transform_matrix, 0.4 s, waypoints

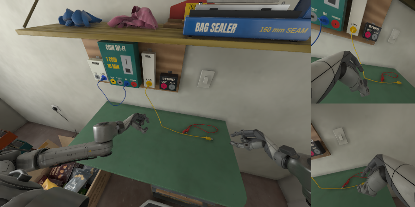R 473 -270 212, 25 70 -67, 94 -34 0, 15, tips 15 29 134, 16 73 135, 7 47 80, -11 43 71. L 493 146 160, 17 -79 -58, -99 -13 -11, 14, tips 16 -29 122, 18 -73 123, 7 -47 80, -11 -43 71. Base. Head 13 42. Camera 135 19 671, 72 17 -67, 23 -97 0
right matrix: 0.225 0.942 0.250 0.473 0.630 -0.336 0.700 -0.270 0.743 0.000 -0.669 0.212; gripper: 0.015; thumb: 0.015 0.029 0.134; index: 0.016 0.073 0.135; middle: 0.007 0.047 0.080; ring: -0.011 0.043 0.071
left matrix: -0.008 -0.986 0.167 0.493 -0.593 -0.129 -0.795 0.146 0.805 -0.106 -0.583 0.160; gripper: 0.014; thumb: 0.016 -0.029 0.122; index: 0.018 -0.073 0.123; middle: 0.007 -0.047 0.080; ring: -0.011 -0.043 0.071
base: 0.000 0.000 0.000
head: 0.227 0.734

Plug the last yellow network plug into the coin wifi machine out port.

right matrix: 0.225 0.942 0.249 0.473 0.630 -0.336 0.700 -0.271 0.743 0.000 -0.669 0.211; gripper: 0.014; index: 0.016 0.072 0.135; ring: -0.011 0.044 0.071
left matrix: -0.168 -0.983 0.075 0.519 -0.569 0.035 -0.822 0.011 0.805 -0.181 -0.565 0.121; gripper: 0.015
head: 0.226 0.734
